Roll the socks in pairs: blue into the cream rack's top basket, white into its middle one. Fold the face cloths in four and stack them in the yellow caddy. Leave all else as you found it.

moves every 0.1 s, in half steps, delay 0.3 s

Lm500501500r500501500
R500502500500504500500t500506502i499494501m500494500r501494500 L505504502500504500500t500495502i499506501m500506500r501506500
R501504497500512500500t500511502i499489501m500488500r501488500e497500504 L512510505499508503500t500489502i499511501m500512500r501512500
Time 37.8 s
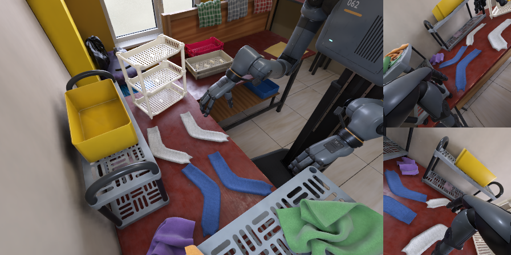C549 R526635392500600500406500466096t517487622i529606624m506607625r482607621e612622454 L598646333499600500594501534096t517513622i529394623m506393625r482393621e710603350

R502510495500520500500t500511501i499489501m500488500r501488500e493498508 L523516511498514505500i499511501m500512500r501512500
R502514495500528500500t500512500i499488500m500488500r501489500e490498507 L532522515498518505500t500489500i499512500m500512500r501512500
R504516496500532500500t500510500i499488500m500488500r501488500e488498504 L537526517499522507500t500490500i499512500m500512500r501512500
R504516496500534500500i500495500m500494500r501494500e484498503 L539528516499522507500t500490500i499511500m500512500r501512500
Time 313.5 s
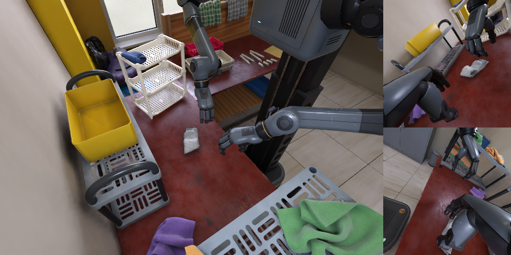C549 R516657409499600507513507401052t517513623i527581625m506581624r484581621e501565507 L537649353483599502598517491052t517488624i527419625m506419624r484419621e651580326

R514508560482526500500
R512508561483528502500
R510508562484530503500e635506556
R511510564486530503500e650508542
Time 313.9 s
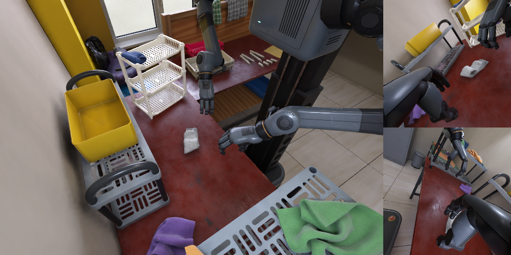C549 R519658420500600494496494400052t517513623i527581625m506581624r484581621e515565521 L537649353483599502598517491052t517488624i527419625m506419624r484419621e651580326

R510512564487530502500
R505510564489532505500
R505510564490532507500
R502508555494526505500
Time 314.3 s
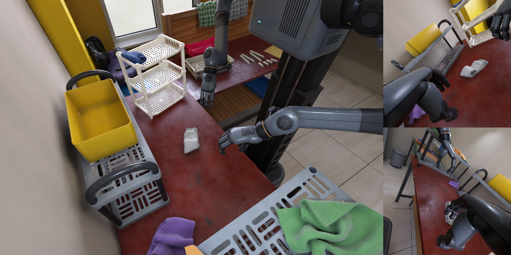C549 R521659434496598481473481406052t517513623i527581625m506581624r484581621e551566534 L537648353483599501598517491052t517488624i527419625m506419624r484419621e651580326

R502508539496520502500
R498506523498512501500
hold
hold
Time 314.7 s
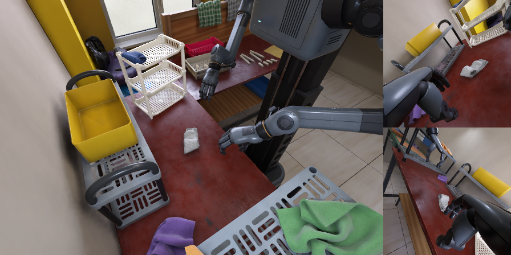C549 R521661446489597477456475414052t517513623i527581625m506581624r484581621e579567531 L537648353483599501598517491052t517488624i527419625m506419624r484419621e651580326

hold
L490500507500508500500t500497500i500502500m500502500r500502500
L479502517500516500500t500495500i500505500m500505500r500505500
L468506525501524497500
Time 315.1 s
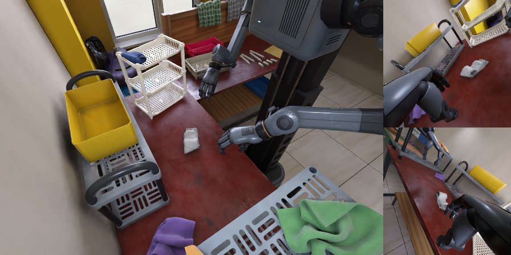C549 R521661447488597477454474415052t517513623i527581625m506581624r484581621e582567530 L537649353483599501598517491052t517488624i527419625m506419624r484419621e651580326

L460508531500530496500t500496500i500505500m500505500r500505500
L457508535500534496500t500496500i499505500m500505500r500505500
L456510537500534496500t500496500
L457510539498534496500t500498499m500501500
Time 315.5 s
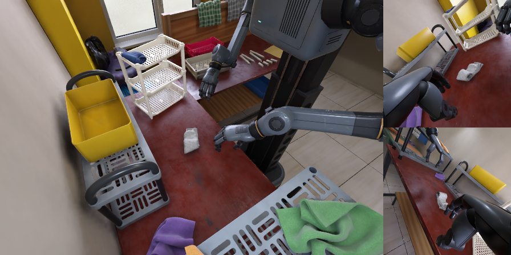C549 R521661447488597477455474415052t517513623i527581625m506581624r484581621e582567530 L532650357485599503596516478044t517483624i526423625m506423624r485423621e644580320

L456512542498534496500t500493499i500504499m500502500
L455514544497534495500t500499500i500502500m500501500
R500500500 L457514544497532495500t500495499i500504499
L456514546497532495500t500502500i500499500
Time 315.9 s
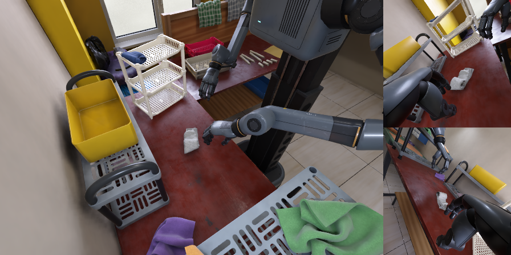C549 R521661447488597477454474415052t517513623i527581625m506581624r484581621e582567530 L521652367489599505587512451035t517479623i526428625m506427624r485427621e621580310

L457516548497534495500
L458516550497534495500
L458518550495532494500
L457520553493532495500
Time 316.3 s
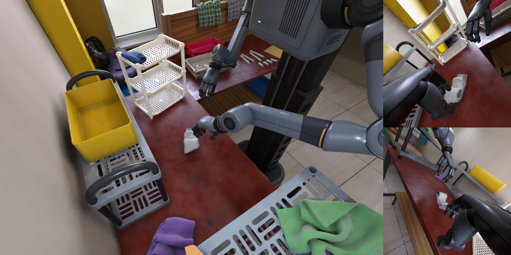C549 R521661447488597477454474415052t517513623i527581625m506581624r484581621e582567530 L512656376495600505572507431032t517477623i526429624m506428624r485427621e599579308

L457524553493532495500e392480533
L459530553494532496500
L462534554494532496500
L468542552496528496500
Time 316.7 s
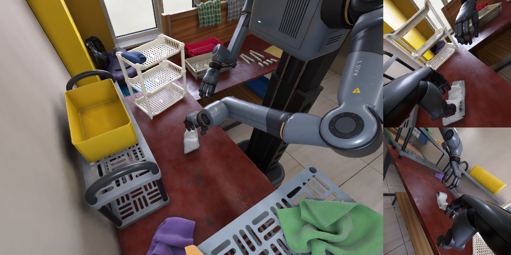C549 R521661447488597477454474415052t517513623i527581625m506581624r484581621e582567530 L503661387500600500553501416033t517478623i526429624m506428624r485427621e575576313

L475548544496522497500
L485544532497516499500
L490534521497510499500
L495518509
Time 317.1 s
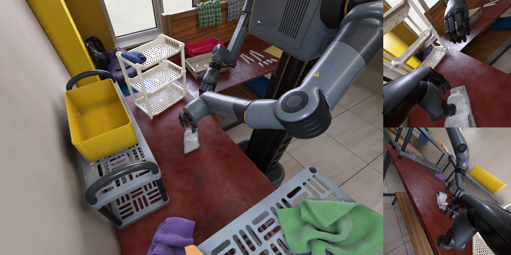C549 R521661447488597477454474415052t517513623i527581625m506581624r484581621e582567530 L496669397502600497536496407033t517478623i526429624m506428624r485427621e561575323

hold
hold
L502500499
L502502499
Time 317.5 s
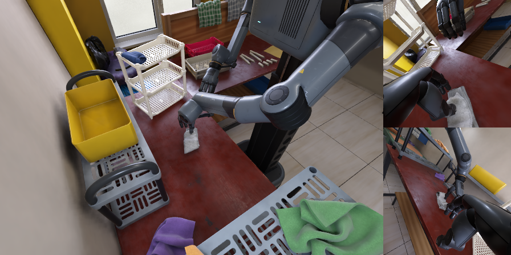C549 R521661447488597477454474415052t517513623i527581625m506581624r484581621e582567530 L494675401503600495530494405033t517478623i526429624m506428624r485427621e556578332

L500508500501500502500
L499512498504500503500
L501514497505500502500
L501514497505500502500
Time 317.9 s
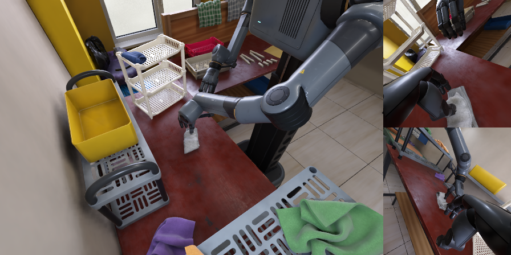C549 R521661447488597477454474415052t517513623i527581625m506581624r484581621e582567530 L494675400502600495531495405033t517478623i526429624m506428624r485427621e556578332

L502516499505500502500
L502514499
L500508500
hold
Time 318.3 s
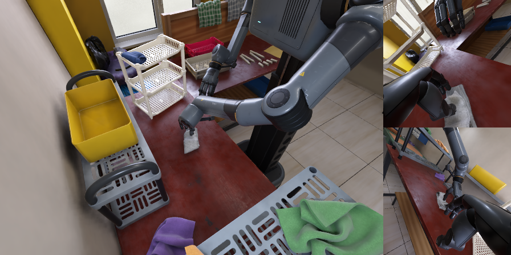C549 R521661447488597477454474415052t517513623i527581625m506581624r484581621e582567530 L494679400500600499531499405033t517478623i526429624m506428624r485427621e558581333

L500500500
hold
Lt500498500i500502500m500502500r500502500
Lt500496500i500504500m500505500r500504500
L502500499r500504500
Lt500496500i500504500m500505500r500504500
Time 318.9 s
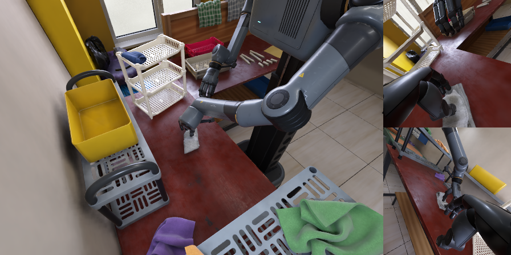C549 R521661447488597477454474415052t517513623i527581625m506581624r484581621e582567530 L494680400500600499531499405033t517478623i526429624m506428624r485427621e558581333

Li500504500m500505500r500504500
Lt499497500i500504500m500505500r500504500
Lt499497500i500504500m500505500r500504500
Lt500497500i500504500m500505500r500504500
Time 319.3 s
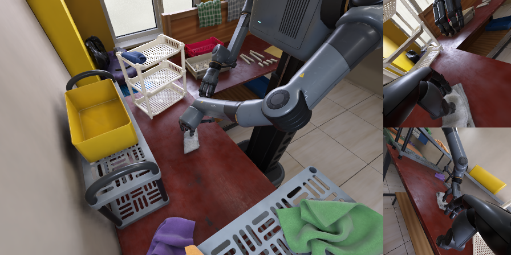C549 R521661447488597477454474415052t517513623i527581625m506581624r484581621e582567530 L494680400500600499531499405025t517474623i525433624m506433624r485432621e558581333

Lt500497500i500504500m500505500r500504500
Lt500496500i500504500m500505500r500504500
Li500504500m500505500r500504500
Lt500496500i500504500m500505500r500504500
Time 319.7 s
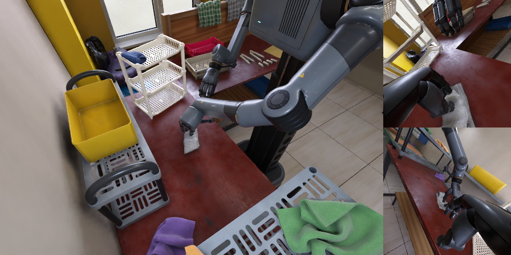C549 R521661447488597477454474415052t517513623i527581625m506581624r484581621e582567530 L494680400500600499531499405015t517471623i525438624m506440625r486437621e558581333

Lt500496500i500505500m500505500r500504500
Lt500496500i500505500m500505500r500504500
Lt500496500i500505500m500505500r500504500
Lt500496500i500505500m500505500r500505500
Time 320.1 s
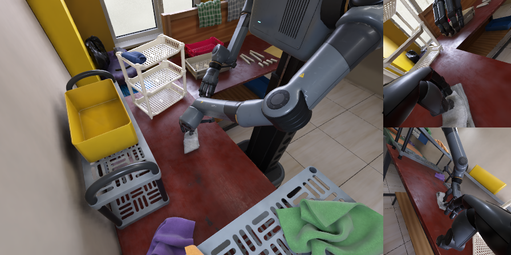C549 R521661447488597477454474415052t517513623i527581625m506581624r484581621e582567530 L494680400500600499531499405006t517467623i524443625m506446625r486442621e558581333

Lt500495500i499505499r500505500
Lt500494500i499506499r500505500
Lt501495499i500503499m500503498r500505500
Lt501489496i499506498m500505497
